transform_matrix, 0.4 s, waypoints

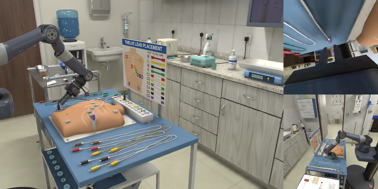R 441 117 48, -76 -1 -65, 2 -100 0, 21. Base. Camera 103 -1300 563, 51 79 -32, 84 -55 -1
matrix: 0.653 0.020 -0.757 0.441 0.016 -1.000 -0.012 0.117 -0.757 -0.005 -0.653 0.048; gripper: 0.021
base: 0.000 0.000 0.000

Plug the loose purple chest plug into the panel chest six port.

matrix: 0.615 0.011 -0.789 0.423 0.012 -1.000 -0.004 0.115 -0.789 -0.007 -0.615 0.020
